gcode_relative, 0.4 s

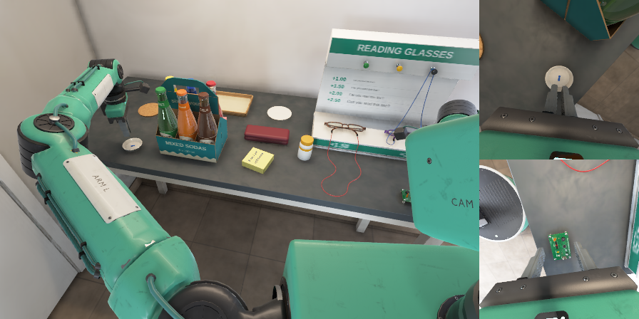R 513 -241 64, -1 0 -100, 98 -20 -1, 57. L 698 619 69, 0 0 -100, -98 -22 0, 8. Camera -21 204 642, 72 4 -69, 5 -100 -1

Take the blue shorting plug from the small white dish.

T1 G91 G1 X-0.2 Y2.6 Z-31.6
T2 G91 G1 X1.3 Y-6.7 Z-33.4 A0.0 B0.1 C0.7 S9.1
